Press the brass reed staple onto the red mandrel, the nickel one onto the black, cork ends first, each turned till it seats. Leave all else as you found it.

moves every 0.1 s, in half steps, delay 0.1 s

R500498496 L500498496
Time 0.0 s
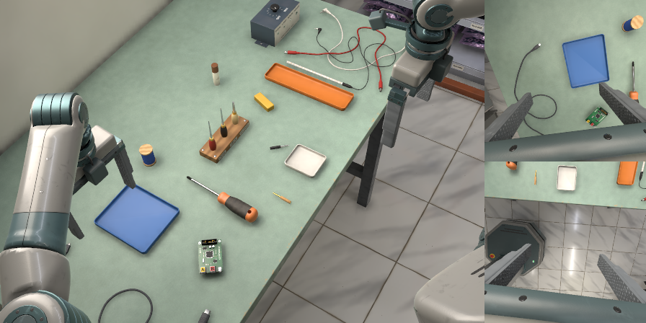C553 R562698421500600500561500579128e641604401 L417722392500600500561500579128e426664308

R502498498
hold
R504500500500502502500
R506504502498506502500e510518508
R508506504496508504500e518530510
R510510508494510506500e522540514
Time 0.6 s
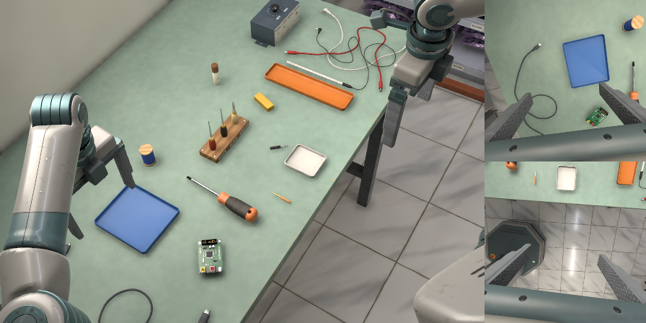C553 R563699421499600499562501578128e643606402 L417722392500600500561500579128e426664308

R512514510494510506500e526548516 L502498498
R512518510492512508500e530554516
R512524510492514508500e530564520
R510528510490514508500e532572522
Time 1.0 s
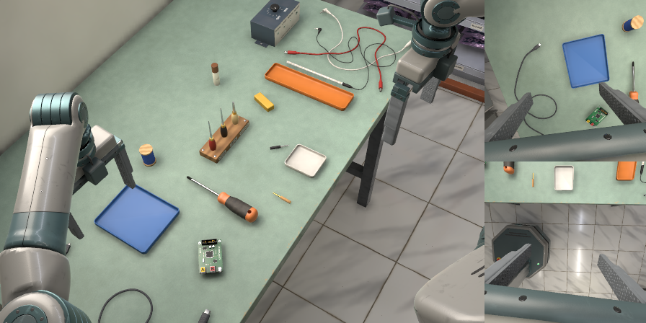C553 R564701423495600496567507574128e648614403 L417722392500600500561500579128e426664308

R508534508488514508500e528582526
R502538506486514508500e526592530
R498542506484514508500e520602534
R490546504482512508500e514608538
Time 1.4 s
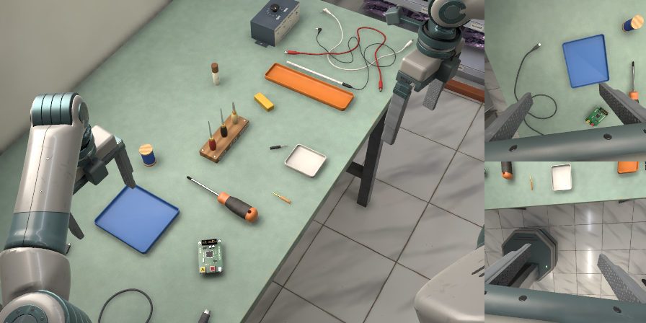C553 R565707425490599489572515568128e653627407 L417722392500600500561500579128e426664308

R484552502482510508500e504610540
R476554498482508506500e494612544
R466556494482506506500e480612548
R458556492482502504500e470616552
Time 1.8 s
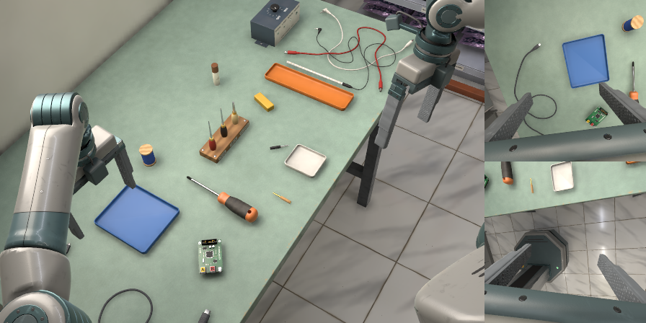C553 R563715426484597480575525562128e653644412 L417722392500600500561500579128e426664308

R448556488482500502500e456612556
R440552486482496500500e442606560
R434548484484494498500
R428542485488492496500
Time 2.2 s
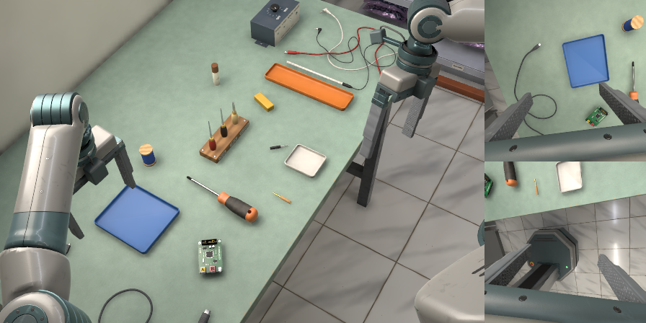C553 R555724425483594470574532559128e646660421 L417722392500600500561500579128e426664308

R424538483490490494500
R422532483492488492500e398568559
R420526483496486490500e394548555
R420518483498484488500e388528553
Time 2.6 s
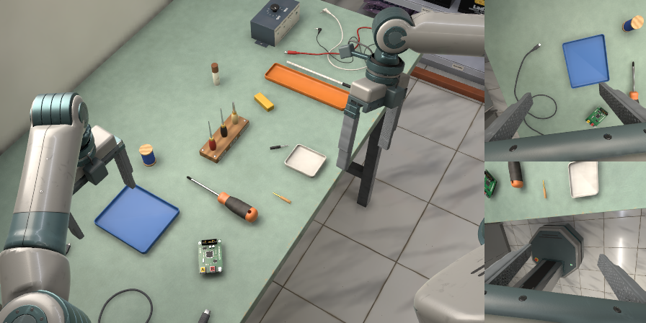C553 R543730423488592464572534561128e633671429 L417722392500600500561500579128e426664308

R420510485502482486500e382516551
R426504489506484486500e380502545
R430498491508484486500e384492539
R436492492510484486500e388484533
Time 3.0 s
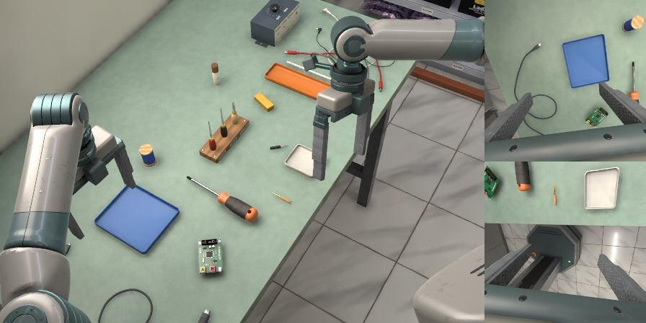C553 R531732421498593463569528567128e615672437 L417722392500600500561500579128e426664308

R440488496512486486500e396480527
R446484500514486486500e400472523
R452482502516488486500e406470517
R456480504516490486500e414466515
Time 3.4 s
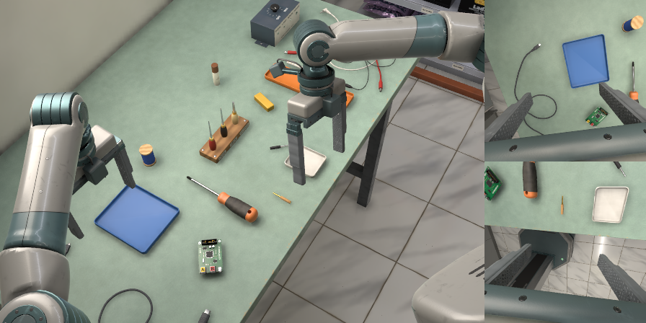C553 R522731421508595469565519574128e600669441 L417722392500600500561500579128e426664308

R462476504516490488500e422466509
R468478506516492490500
R472478506514492490500
R478482506514494492500e450472502
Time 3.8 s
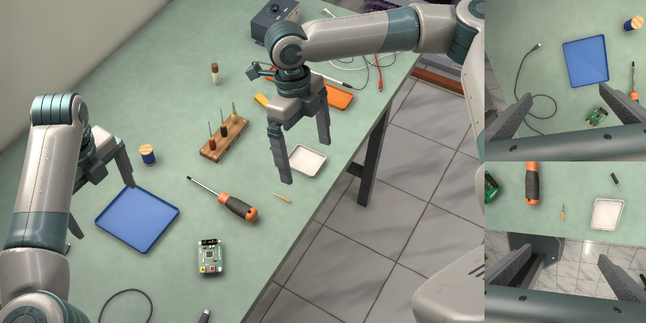C553 R516728422516596478562508578128e589664442 L417722392500600500561500579128e426664308

R482484504510496492500e456468500
R486486502508498496500
R492490502506498496500
hold
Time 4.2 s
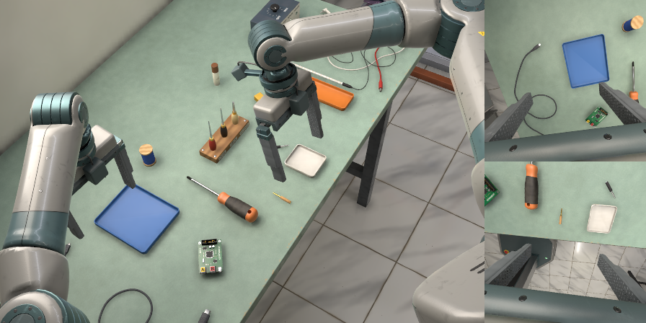C553 R513726423520596483560501580128e584660442 L417722392500600500561500579128e426664308

hold
hold
R500498496
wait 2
R500496494
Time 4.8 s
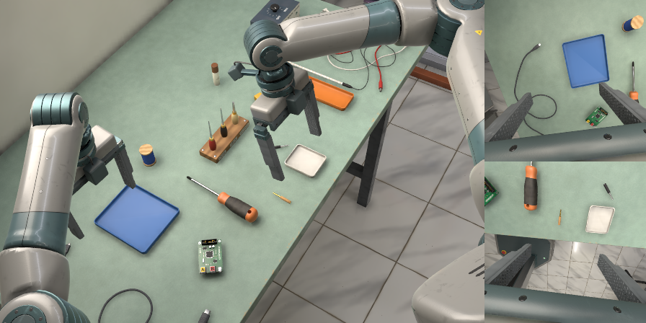C553 R512725423521597484560500580128e583659442 L417722392500600500561500579128e426664308

hold
hold
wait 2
R486514496500500500474
R472532498500500500460
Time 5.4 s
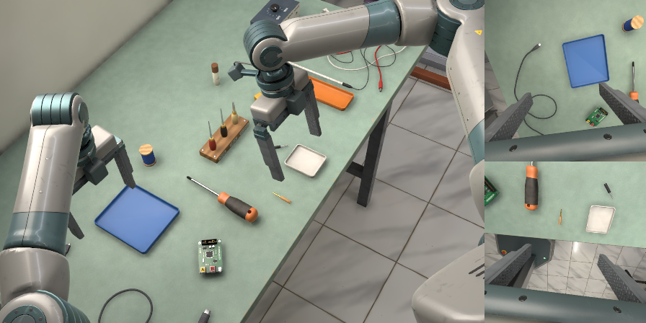C553 R512725423521597484560500580128e583659442 L417722392500600500561500579128e426664308

R460562498500500500460
R454584500502500500460
R458602500
R464610500502500502472e456548496
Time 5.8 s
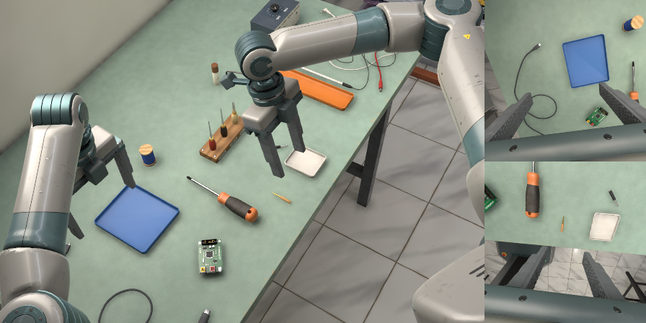C553 R506735423521596484560500580052e576664442 L417722392500600500561500579128e426664308

R472612498
R480608498
R488590498
R494570498
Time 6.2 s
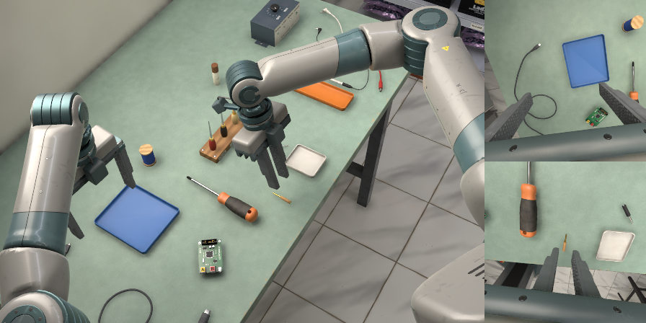C553 R502752423521596484560500580025e571672441 L417722392500600500561500579128e426664308

R496542498
hold
hold
hold
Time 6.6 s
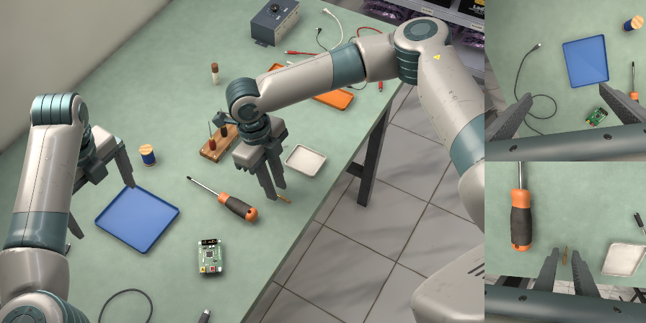C553 R501759423521597485560500580025e570675441 L417722392500600500561500579128e426664308

R502498498
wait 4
R502496500
hold
hold
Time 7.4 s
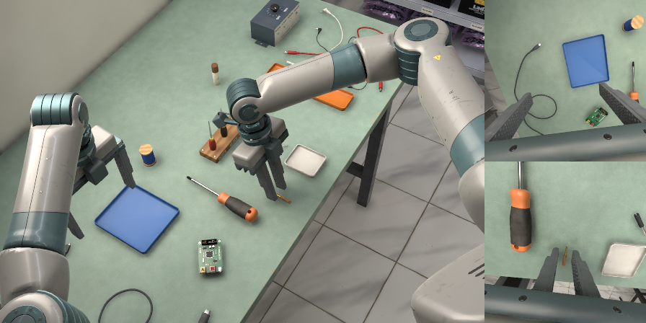C553 R501760424521597485560500580025e570675441 L417722392500600500561500579128e426664308

hold
hold
R500500498
R500504498500502500500
R500510498
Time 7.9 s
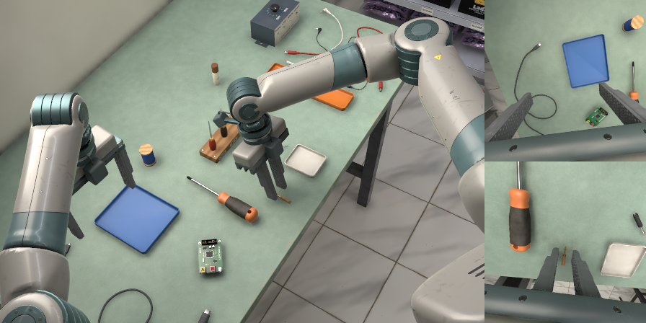C553 R501760424520597485560500580025e570675441 L417722392500600500561500579128e426664308

R500512498
R500514498
R500512498
R500508496
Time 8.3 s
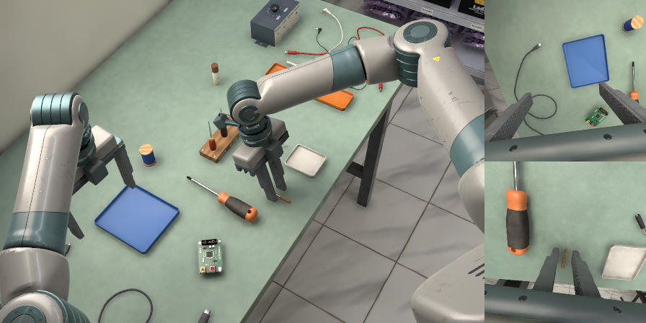C553 R501762424521597484561500580025e570676441 L417722392500600500561500579128e426664308

R500506496
R500506496500500500488
R500498498
hold
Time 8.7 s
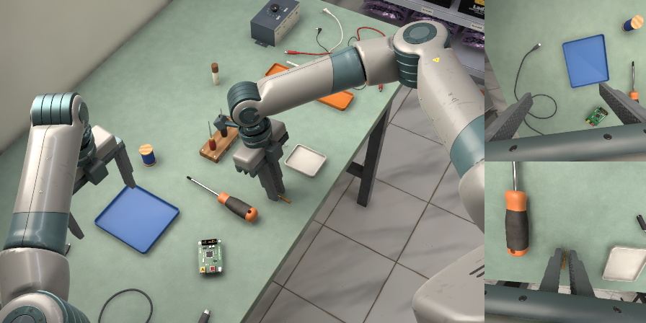C553 R501762424520597484560500580014e570676441 L417722392500600500561500579128e426664308

hold
hold
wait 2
R500498498500500500487
hold
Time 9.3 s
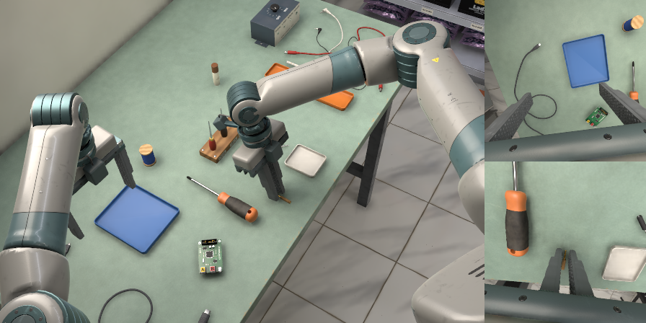C553 R501762424521597484560500580013e570676441 L417722392500600500561500579128e426664308

hold
hold
hold
hold
R500472498502500502506
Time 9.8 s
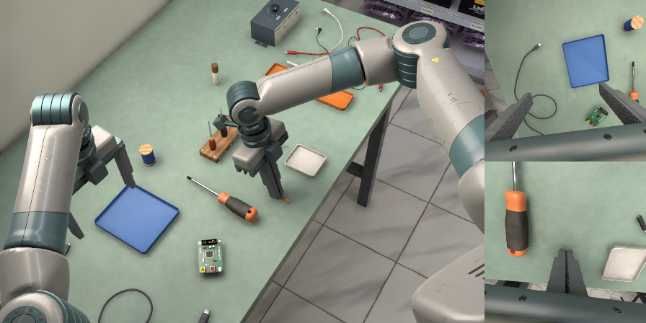C553 R501762424521596484560500580002e570676441 L417722392500600500561500579128e426664308

R496448500506500506500
R492424506512500516500
R486416510520498526500
R480418514526498536500
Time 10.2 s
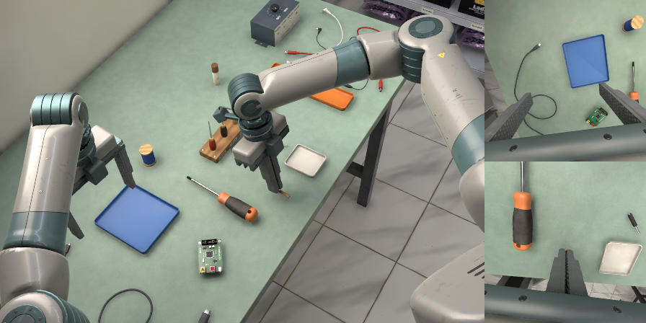C553 R500753425514598489560500580003e574672441 L417722392500600500561500579128e426664308

R476422518528498540500
R470426524530498540500
R466430526528498540500
R460434530530498540500e544476502
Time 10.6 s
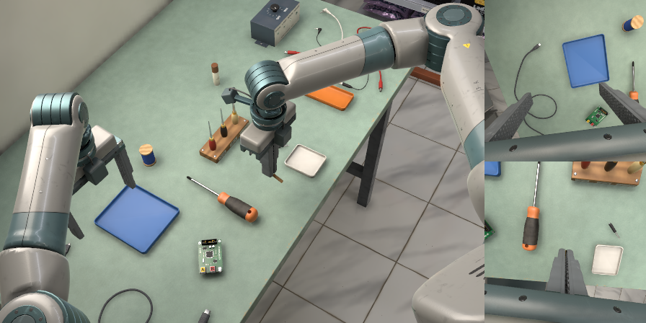C553 R495741429491599507559500581003e583668442 L417722392500600500561500579128e426664308

R458438534530498542500
R454442536530498542500
R454446538530498542500
R452452538530498542500
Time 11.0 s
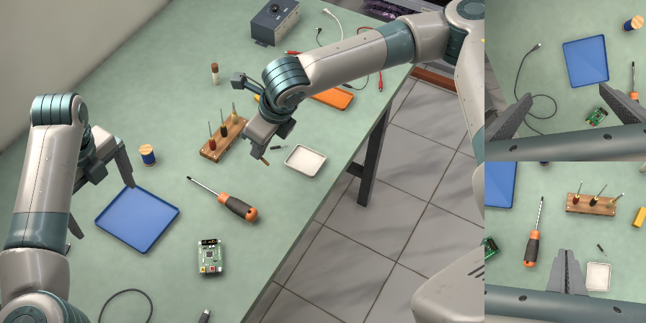C553 R489733435472594521559500581003e590665442 L417722392500600500561500579128e426664308

R450454540530498542500
R448458540530498542500
R448462540530498542500
R450466540528498544500
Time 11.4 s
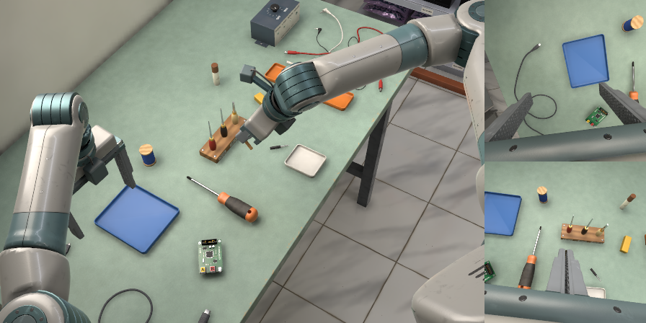C553 R481727442453581535558499581003e595667441 L417722392500600500561500579128e426664308

R450470540528498544500
R450474540530498544500
R452478540530498542500e512538496
R454484536530498542500e508540496
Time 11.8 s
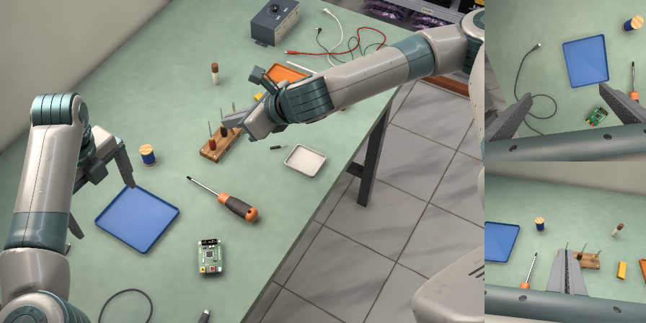C553 R473723448436562545558500582003e598673441 L417722392500600500561500579128e426664308

R456488534530498542500
R462492530528498542500
R466496526526498540500
R472498520522498534500
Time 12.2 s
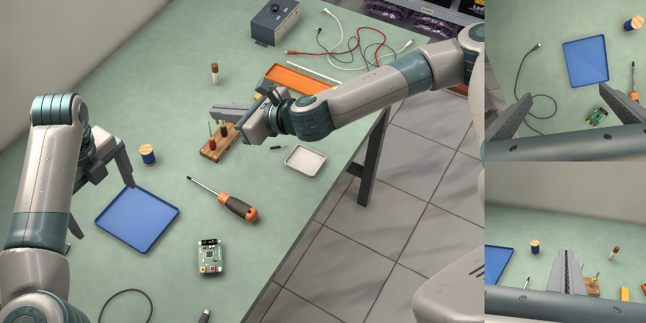C553 R467722454425540552557500582003e599680440 L417722392500600500561500579128e426664308

R478500514518500526500
R486498508512500516500
hold
hold
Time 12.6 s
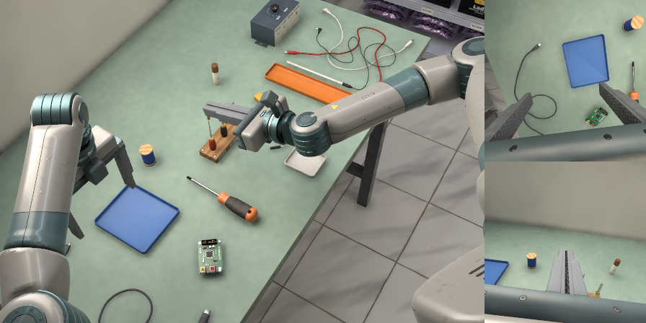C553 R464722456421527555557500582003e599686439 L417722392500600500561500579128e426664308

hold
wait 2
R500502496498500498500
R500504496498500496500
R500506496
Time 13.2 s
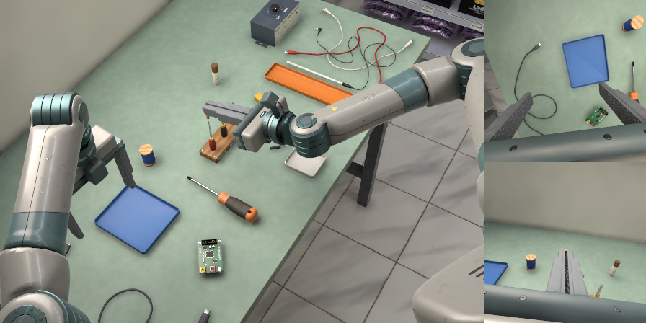C553 R464722456421527555557500582003e598686439 L417722392500600500561500579128e426664308

R500506498
R500506498
R500508498
R500508496
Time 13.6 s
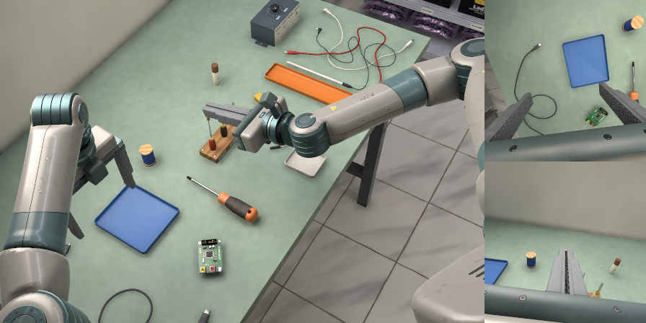C553 R464724457421528555557500582003e598686439 L417722392500600500561500579128e426664308

R500508496
R500508496
R500508498
R502510498
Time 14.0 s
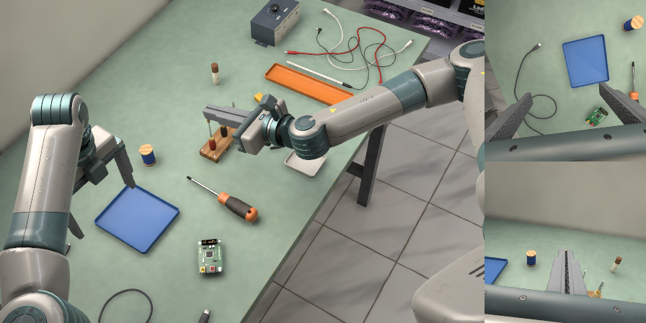C553 R464725456421528555557500582003e598687439 L417722392500600500561500579128e426664308

R502512498
R502512498
R500512498
R500514496
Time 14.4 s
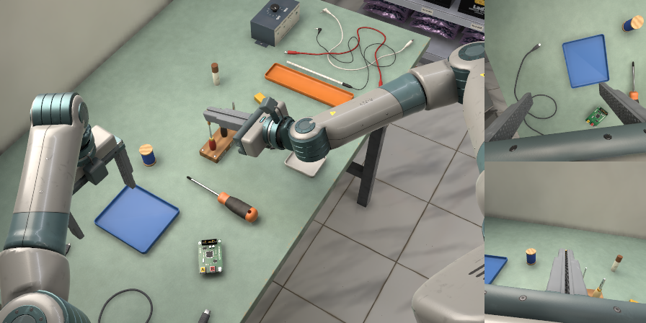C553 R464728457421528555557500582003e598688438 L417722392500600500561500579128e426664308

R500514496
R500514496
R500512498
R500512498500506500500
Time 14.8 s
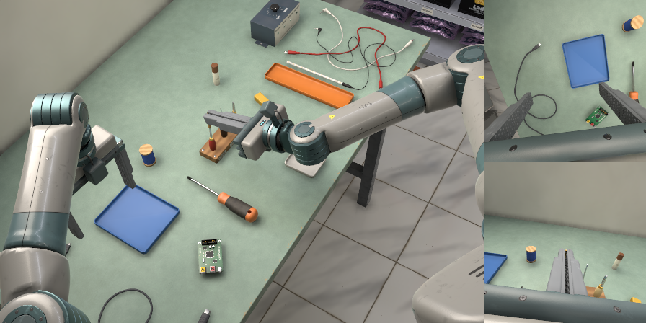C553 R464730456421528555557500582003e598690438 L417722392500600500561500579128e426664308

R502512498500512500500e474510500
R500512496500518500500
R500512496500520500500
R500512496500520500500
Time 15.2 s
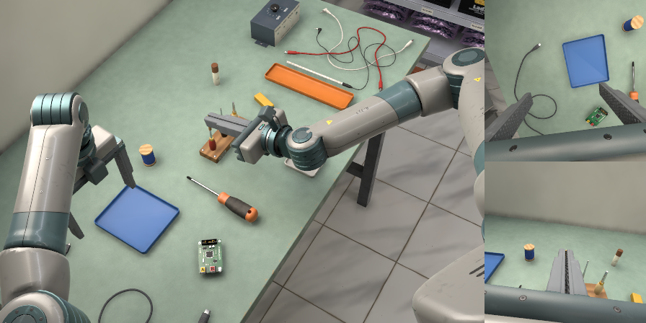C553 R464733457425528560563500578003e594692438 L417722392500600500561500579128e426664308

R500514498500520500500
R500512498500520500500
R500512498500522500500
R500510496500520500500
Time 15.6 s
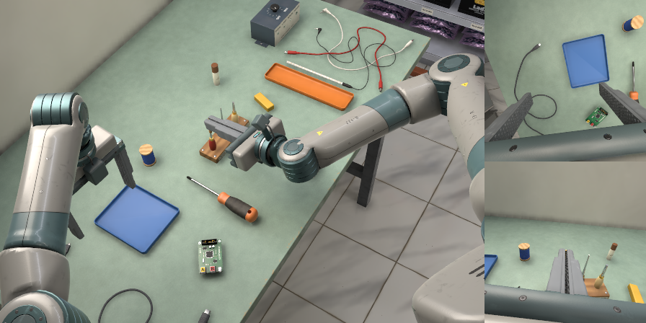C553 R464735457431528567570500572003e588696437 L417722392500600500561500579128e426664308

R502512496
R500512496
R500510498
R500510498
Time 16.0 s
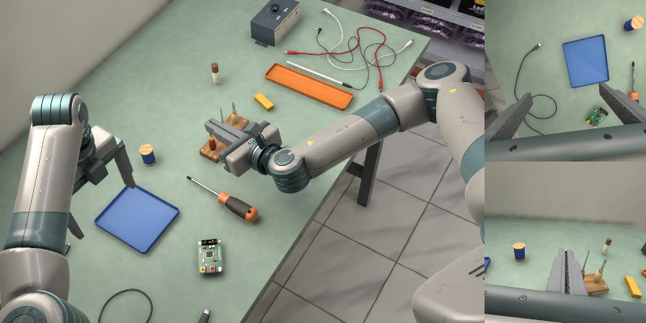C553 R464736457436528572575500566003e585698437 L417722392500600500561500579128e426664308

R500512496
hold
hold
R500508496498500498523
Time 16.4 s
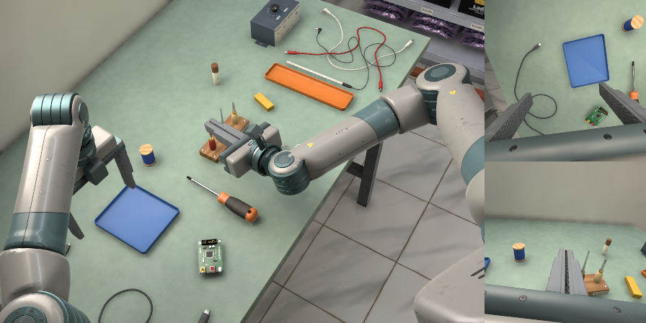C553 R464736457436527572575500566003e584699436 L417722392500600500561500579128e426664308

R500504496
hold
R500490498
hold
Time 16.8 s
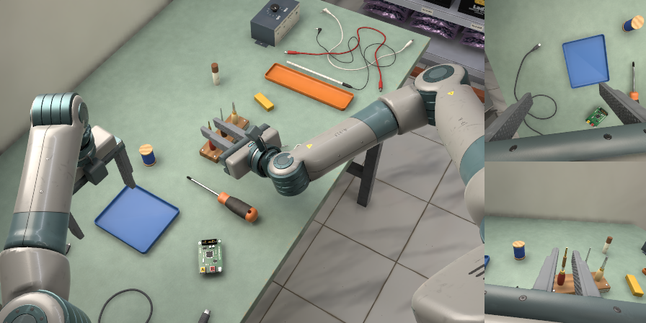C553 R464738457437528572575500566026e584699436 L417722393500600500561500579128e426664308

hold
hold
hold
hold
hold
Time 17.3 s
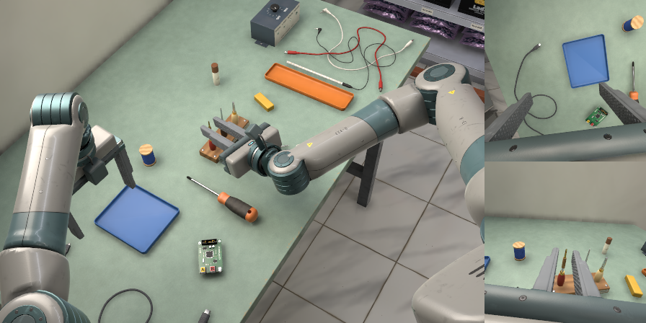C553 R464737456436528572575500566026e584699436 L417722392500600500561500579128e426664308

R516496486496496496497
R532494476492490492496e534472508
R546496474484482484500
R552498478480474478500
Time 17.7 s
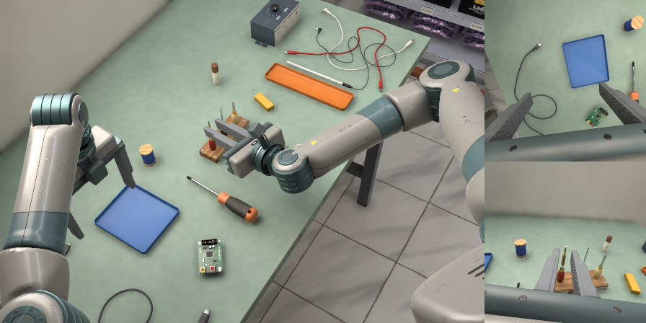C553 R467737454435533568572500569022e589696437 L417722392500600500561500579128e426664308

R554502484476470472500
R556504488474466468496
R560506492474466466500
R562508496474466464500
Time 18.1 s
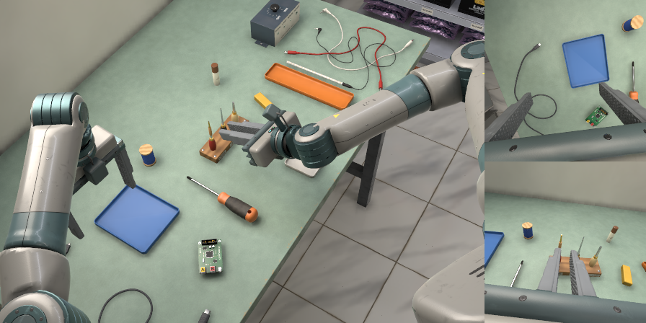C553 R476738452432551552560499580018e602684438 L417722392500600500561500579128e426664308

R564510500476466464500
R564512504478466464496
R564516506480466464500
R564520508482466462500
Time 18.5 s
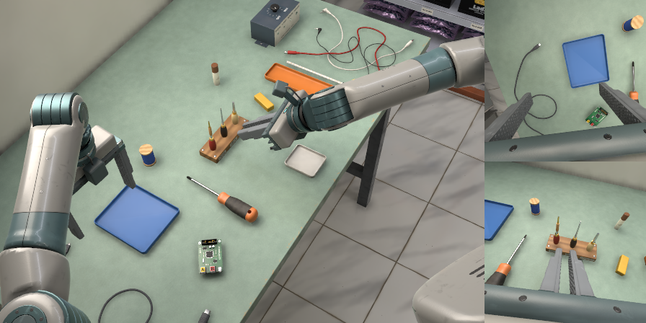C553 R486740453436569532544499590014e612674437 L417722392500600500561500579128e426664308

R562522510484466460500
R560524512486464460500
R558526510488464460500e484474506
R556530510490464460500
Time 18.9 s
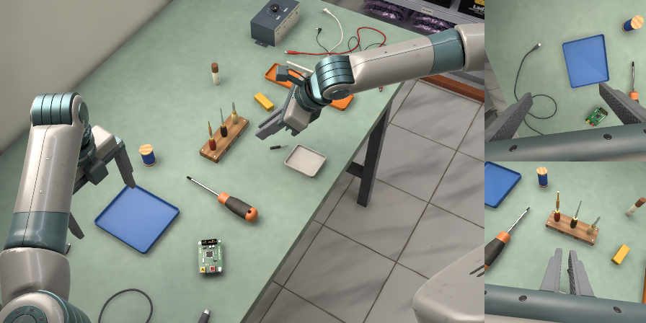C553 R496745456447584515527499596014e614669437 L417722392500600500561500579128e426664308

R552532510492466458500
R548536510494466458500
R542540510496466456500
R538542510498466456500
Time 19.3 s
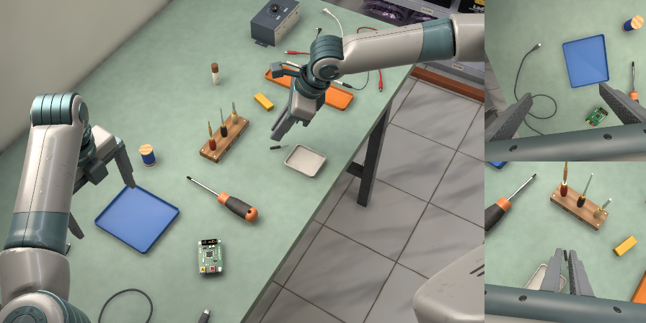C553 R503750457465594503508499600014e608667439 L417722392500600500561500579128e426664308

R530542508500466458500
R524542506502468460500
R516538502502474466500
R510534502504480474500
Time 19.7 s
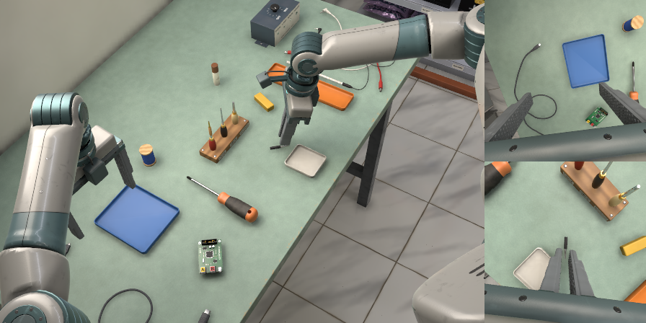C553 R507757459486599499491500600014e597668441 L417722392500600500561500579128e426664308

R506522500
R504512498502494492500
hold
R502498498
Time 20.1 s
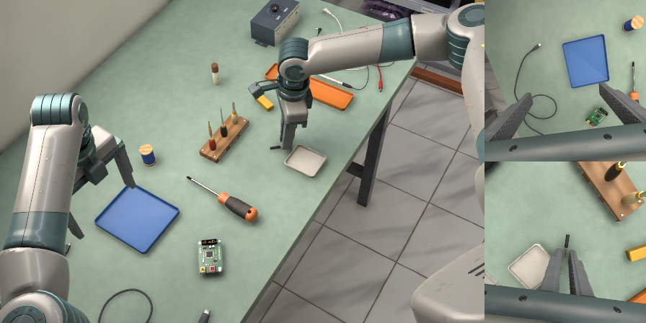C553 R508761459493600499485500599014e593669441 L417722392500600500561500579128e426664308

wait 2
R500500498
R500504498
R500508498500498500500
R500510498
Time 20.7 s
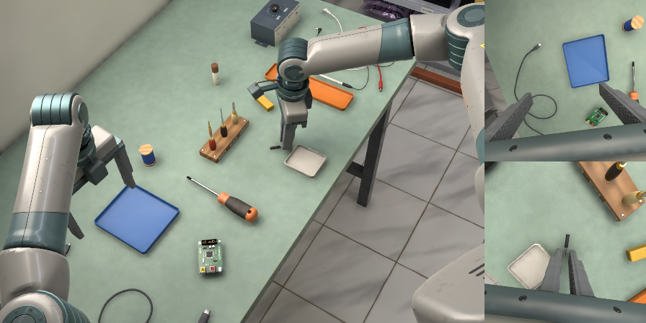C553 R508761459493600499485500599014e592669441 L417722392500600500561500579128e426664308

R500510498
R500508498
R500506498
R500504498
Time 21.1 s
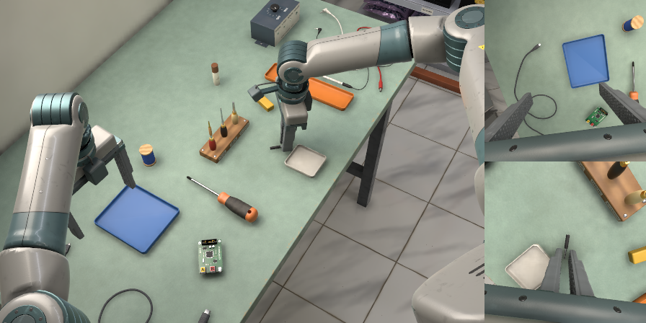C553 R508763459493600499484500599014e592670441 L417722392500600500561500579128e426664308

R502506498
R502498498
hold
hold
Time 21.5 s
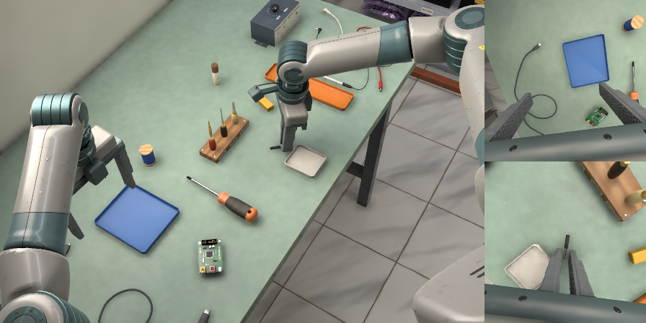C553 R508763459493600499484500599014e592670441 L417722392500600500561500579128e426664308

hold
hold
R500498498
R500498498500500500486
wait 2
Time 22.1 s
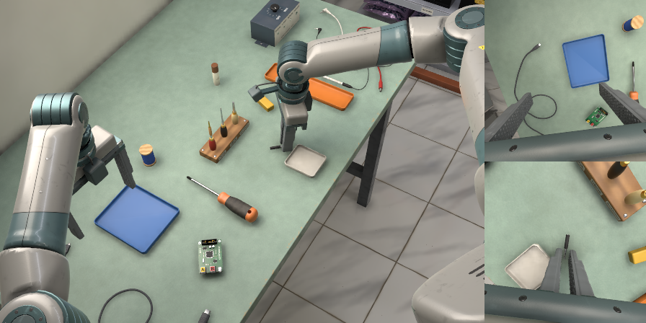C553 R508763460493600499484500599003e592670441 L417722392500600500561500579128e426664308

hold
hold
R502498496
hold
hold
